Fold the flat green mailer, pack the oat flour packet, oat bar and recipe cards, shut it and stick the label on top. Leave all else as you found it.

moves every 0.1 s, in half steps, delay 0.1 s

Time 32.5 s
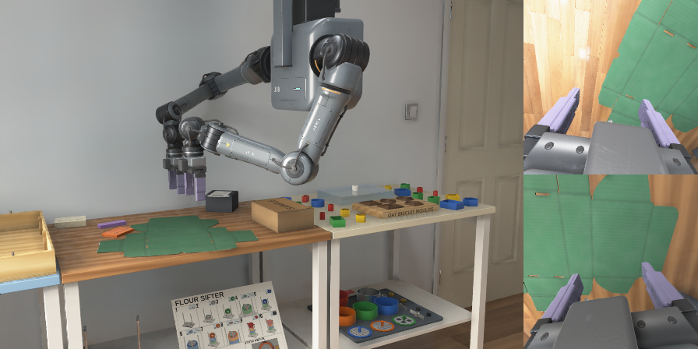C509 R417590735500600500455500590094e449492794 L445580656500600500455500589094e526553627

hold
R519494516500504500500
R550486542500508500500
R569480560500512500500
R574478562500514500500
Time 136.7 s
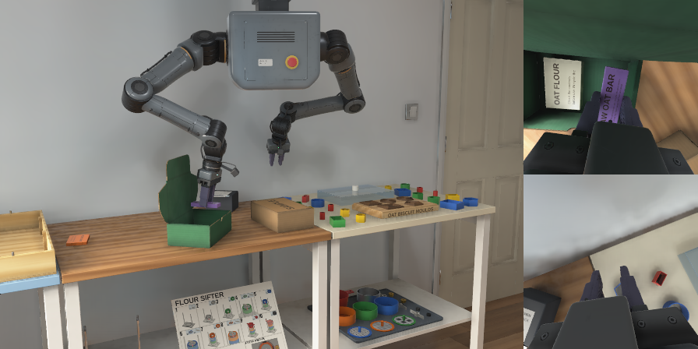C509 R512580838489583555597497524030e597509823 L445599710480598506526500597033e395498690

hold
hold
L500506502
L500538504
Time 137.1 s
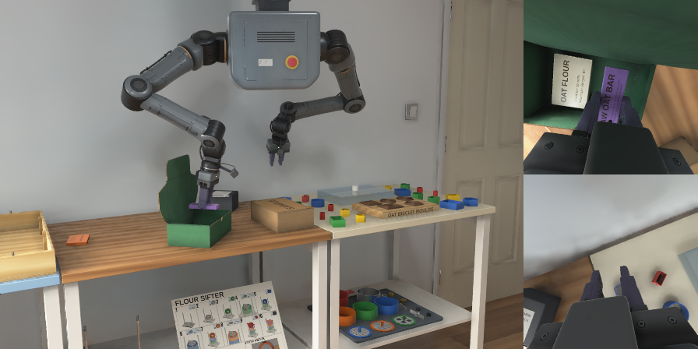C509 R512580839489583555597497524030e597509823 L445600710480598506525500597033e395498690

L502574504
L502590504
L500586502498498500500e519538515
L500562500
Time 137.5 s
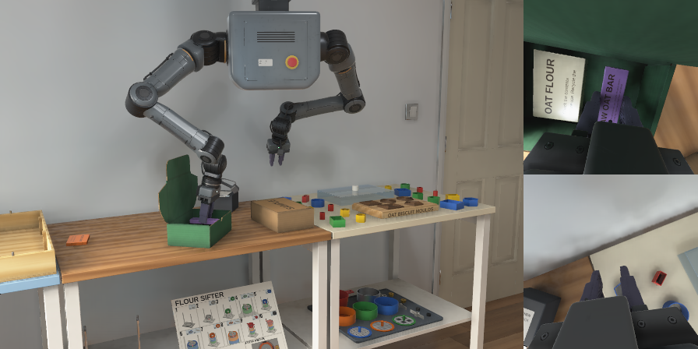C509 R512580839489583555597497524030e597509823 L445618711479598505525500597033e399506692

L500536500500500498512
L500514500
hold
hold
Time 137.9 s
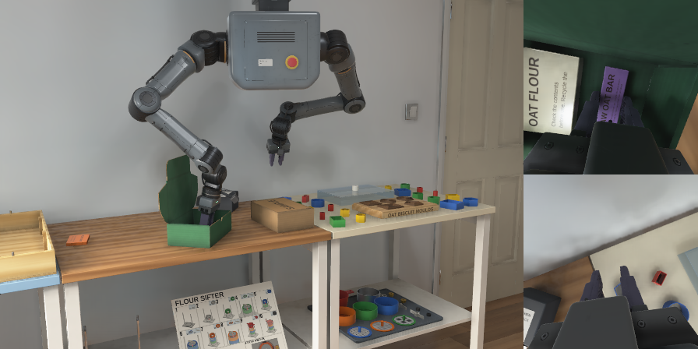C509 R512580839489583555597497524030e597509823 L445623711480598505525500597045e400507693

L500492500
L500454500
L498414498500500500540
L493404485500500502540
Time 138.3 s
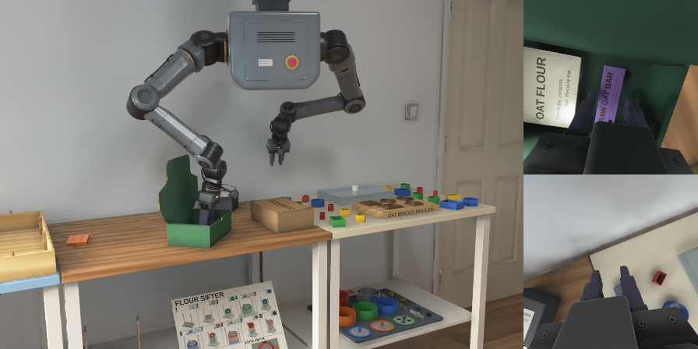C509 R512580839489583555597497524030e597509823 L445613711480598505525500597059e397503692

L488414469500500502535e475458490
L478444436e470456494
L462472403e470456498
L458484385e471468508
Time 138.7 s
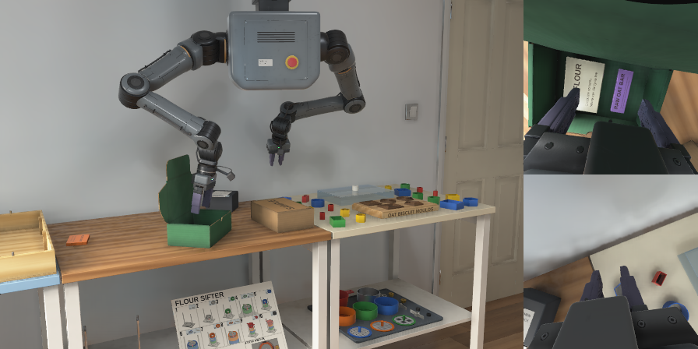C509 R512580839489583555597497524030e597509823 L439600694480598505525500597094e391493691

L458486385500502500500e480474507
L455486389500516500500e488472495
L455484387500530500500e497478490
L453486389500538500500e500496496
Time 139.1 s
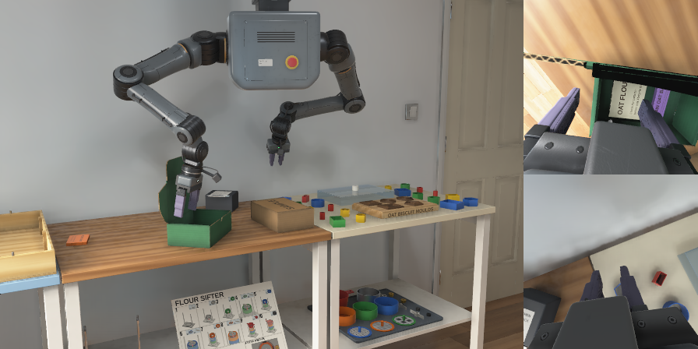C509 R512580839489583555597497524030e597509823 L430597672481598508536500593094e388488690

L449488396500540500500e504500494
L432492411500542500500
L415494424498542502500
L399498449498542502500
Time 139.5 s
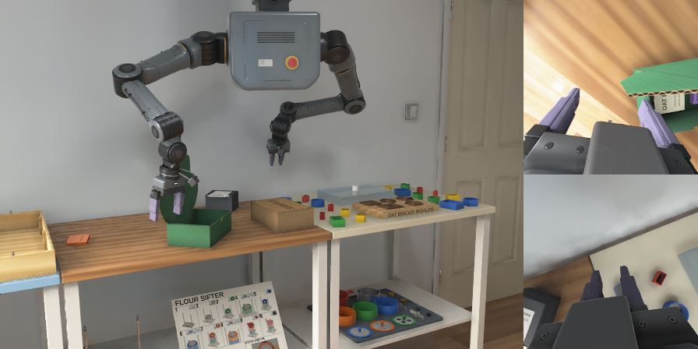C509 R512580839489583555597497524030e597510822 L413595650484598514567500575094e388487689

L394500473500542500500
L388500500500544500500
L386502522498544500500
L389506547500542500500
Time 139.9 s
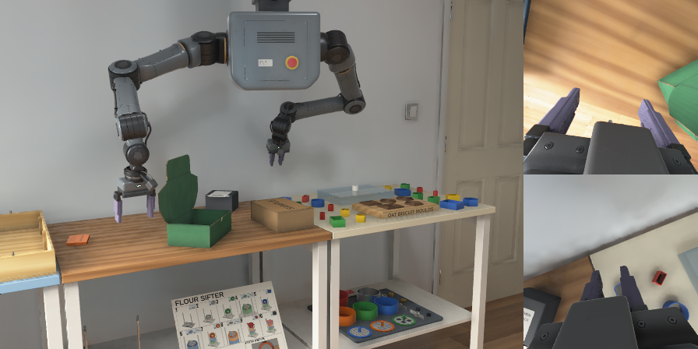C509 R512580839489583555597497524030e597510823 L391595651490598518586500552094e382483695

L396506559500540500500
L401508568500538502500
L405510574500534502500
L405510574500520500500
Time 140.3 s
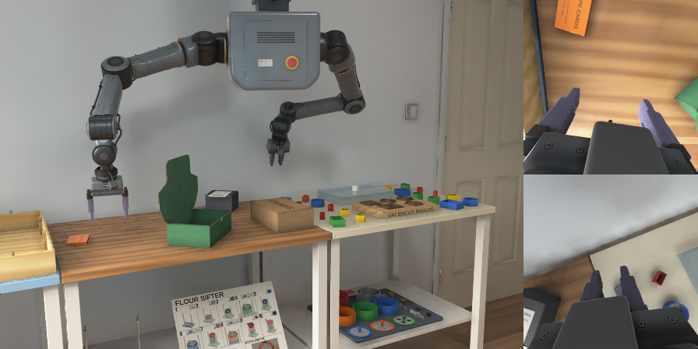C509 R512580839489583555597497524030e597510823 L369597665495598521597500525094e374480706

L405510574
L405510574
L407512574500500500500
L413520566
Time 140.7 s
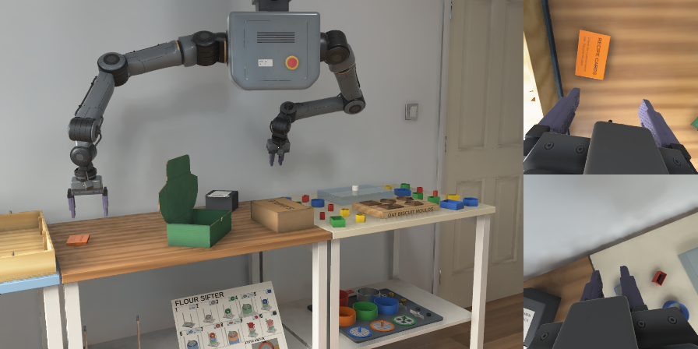C509 R512580839489583555597497524030e597510823 L345600683496598521598500522094e369477714

L428534555
L458562533
L481580515
L498556504
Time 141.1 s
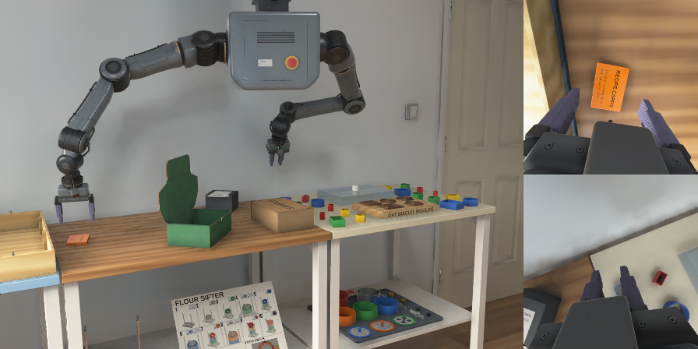C509 R512580839489583555597497524030e597510822 L337612690496598521598499522094e373486712

hold
L496500500
hold
hold
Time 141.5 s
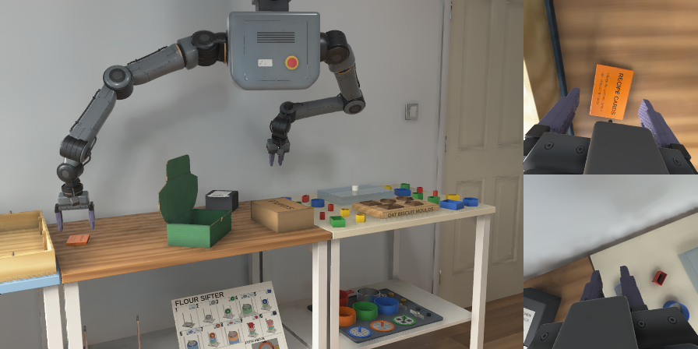C509 R512580839489583555597497524030e597510823 L337614690496598521598500522094e374489711

hold
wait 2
L498500500
hold
hold
